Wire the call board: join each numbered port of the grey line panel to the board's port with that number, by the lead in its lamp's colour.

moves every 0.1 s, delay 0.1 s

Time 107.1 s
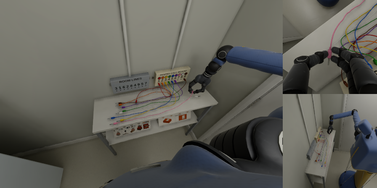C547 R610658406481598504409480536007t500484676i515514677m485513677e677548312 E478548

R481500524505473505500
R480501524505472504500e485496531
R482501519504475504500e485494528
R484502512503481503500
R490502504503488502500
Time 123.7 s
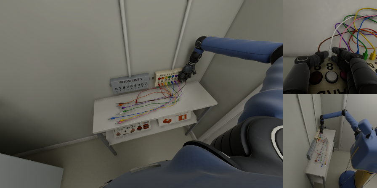C547 R600661445487599501404488474007t500485675i515515678m485514678e653547350 E478548

Rt500504498i500495498m500496498
Rt500499500i500501500m500501500
Rt500498500i500502500m500502500
Rt500496500i500503500m500504500
Rt500495500i500503499m500504500
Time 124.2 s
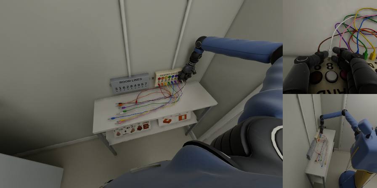C547 R600661445487599501404488474009t500485675i515518679m485515678e653547350 E478548

hold
Rt500494502i500501500m500505501
R500498500m500506501
R501494497t500493502
R503490492t500492502m500507501
R509490482502501499500t500493502m500506501
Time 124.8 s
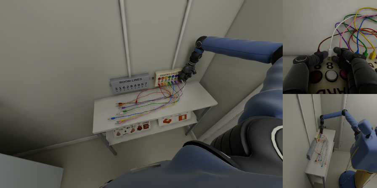C547 R600661445487599502404488473013t500483674i515520678m485517678e654547349 E478548

R515493473504502498500t500495502m500501500
R518499469505502498500t500498501i500501500
R516504472505502498500t500502500
R511510485m500499500
R505513498m500499500
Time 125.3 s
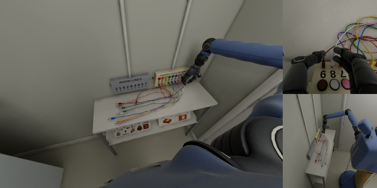C547 R607659433490599509403493475022t500477676i515520678m485521678e665547335 E478548

R500509507500500500500
R497502510m500499500
R497498510
R496497511
R496496514
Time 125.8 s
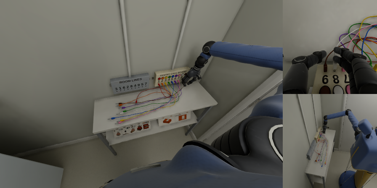C547 R608663435490599509403493475020t500479676i515521678m485521678e664548336 E478548

R494496516i500499500m500498500
R493497519m500497500e492497512
R493497520
R495497513m500497500
hold
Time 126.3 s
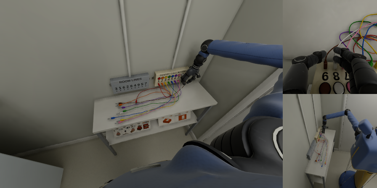C547 R607662439490599508404493474019t500479676i515520678m485521678e661547341 E478548

R495498512m500496500
hold
R495498510t500499500i500502500m500497500
R495496501m500498500
R493494489
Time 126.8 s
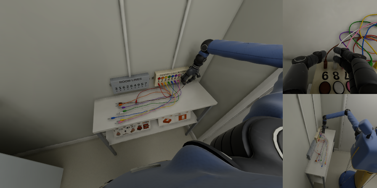C547 R607662439490599508404493473020t500478676i515521678m485521678e661547341 E478548

R488492473501500500500t500499500
R480490459500496500500m500501500
R467491454499491500500m500502500
R453494456497486501500m500502500
R445497460496482501500m500502500
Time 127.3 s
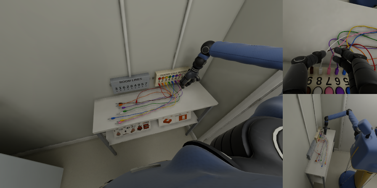C547 R596659422490599508406493465021t500477676i515522678m485520678e666547332 E478548

R444498463496481500500
R444499463496482500500e485496522
R444498462496482501500e483496524
R444497461496482501500
R445498460495481500500e476499529
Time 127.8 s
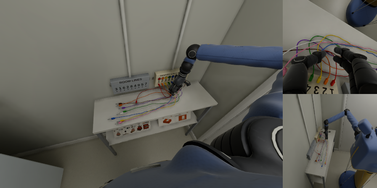C547 R568660402489599498422490438022t500477676i515522678m485521678e660547341 E478548

R444498462496481500500e472499532
R444498464496482501500e470499532
R446500467496483501500e468501533
R448502470496484501500e464501535
R451505473496485500500e461504533
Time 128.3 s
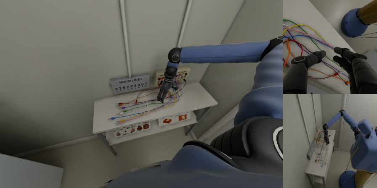C547 R540659384491599489446486417022t500477676i515522678m485521678e645546358 E478548

R452504476497486500500e459501533
R453506476497486500500
R453505477497486501500
R453507477497486501500
R453507478497486501500
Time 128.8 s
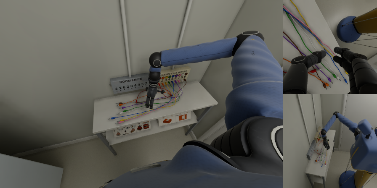C547 R515662372495598481469481407022t500477676i515522678m485521678e622547376 E478548

R452507477497486500500
R452506477497486500500
R452506477498486501500e441487523
R453506477498486501500e440486519
R453505478498486501500e441496516
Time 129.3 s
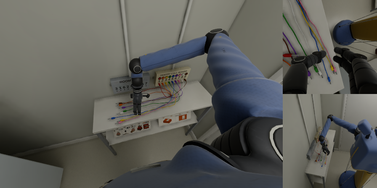C547 R491667360501597476494476403022t500477676i515522678m485521678e593549389 E478548

R453506477497486501500e442506513
R453507477497486501500e437493510
R453507477497486500500e433490508
R453506478498486500500
R455507477498487501500
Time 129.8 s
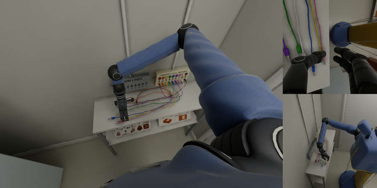C547 R466670349508596472520471406022t500477676i515522678m485521678e558544396 E478548

R462503481498489501500
R473503486498492501500e466503499
R486501493
hold
hold
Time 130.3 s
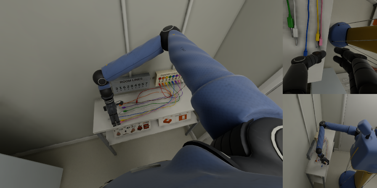C547 R453673342511595470533468411022t500477676i515522678m485521678e537547395 E478548

R499498499501500500500
hold
hold
R508504504500501500500t500499500i500501500m500501500
R516509509500503500500
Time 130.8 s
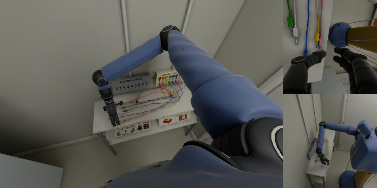C547 R452673342511595471533469411022t500477676i515522678m485521678e536547395 E478548

R521511511500504500500
R519511511500504500500
R513511507
R508511504
R503510501
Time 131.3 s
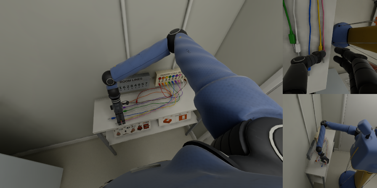C547 R461679348509595470529469409024t500476676i515523678m485522678e546550396 E478548

R500508500
R499505500500501500500
R499504500t500498501
R499505502t500496502
R498507504t500494503
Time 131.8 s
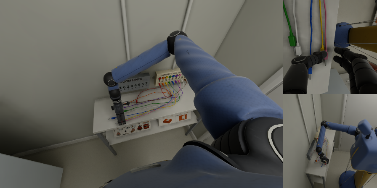C547 R461682349509595470528469409019t500481674i515523678m485522678e547553396 E478548

R497507507t500492504
R497506509t500488505
R496505512t500483506
R495503513t500480507e495498500
R496495509t500477508
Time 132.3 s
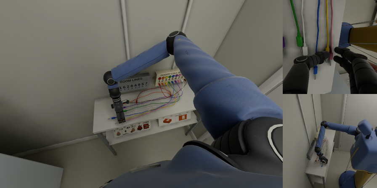C547 R460683355509595470528469409017t500483674i515523678m485522678e546553396 E478548

R497484499502500500500t500495501
R494481488511500503500t500502499
R489484479520499506500t500507498
R488490478521499506500
R489494483517500505500t500503499
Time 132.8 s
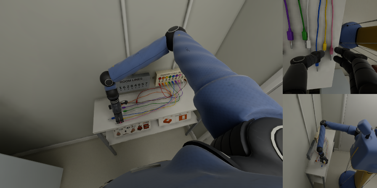C547 R456678351504599488530487405026t500474678i515523678m485522678e543548395 E478548

R494497491510500503500t500502499
hold
R500499499
hold
hold
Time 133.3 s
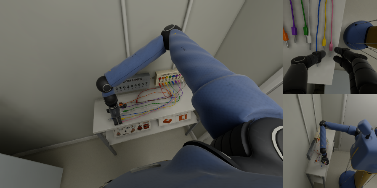C547 R454677349500600500530500404024t500476677i515523678m485522678e538546395 E478548

hold
hold
R500499498
hold
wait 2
R509502500490500497500
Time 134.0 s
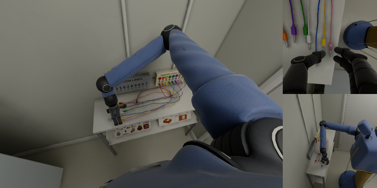C547 R454677349500600500530500405024t500476677i515523678m485522678e538546395 E478548

R518506502481500494500e527507502
R521508504479500493500e526511501
R517508503482500494500e518514500
R509509501489500497500e509512500
R503510499
